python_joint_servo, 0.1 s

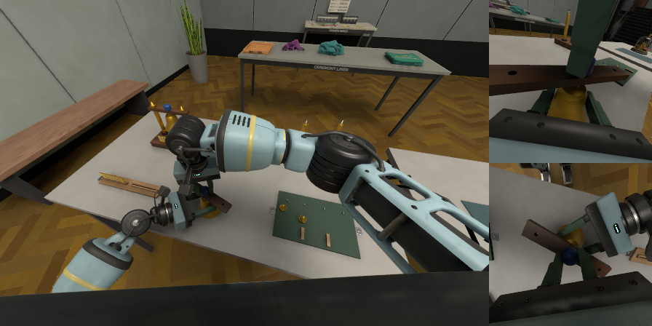R joints 101 -5 -85 77 -101 93 -108, 449 108 934, 0 0 -100, -15 99 0, 30. L joints 24 34 -23 111 -94 39 -56, 450 105 864, 43 -86 -27, -89 -45 0, 55. Torso joints 451. Base. Camera 166 -4 1364, 67 -3 -74, -4 -100 0
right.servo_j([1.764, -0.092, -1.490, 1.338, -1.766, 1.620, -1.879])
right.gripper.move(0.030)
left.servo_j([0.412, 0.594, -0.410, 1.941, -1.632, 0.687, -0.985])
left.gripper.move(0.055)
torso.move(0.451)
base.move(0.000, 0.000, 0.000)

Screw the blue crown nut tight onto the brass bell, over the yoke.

right.servo_j([1.729, -0.095, -1.452, 1.338, -1.810, 1.652, -1.398])
right.gripper.move(0.026)
left.servo_j([0.411, 0.594, -0.409, 1.940, -1.631, 0.688, -0.988])
left.gripper.move(0.048)
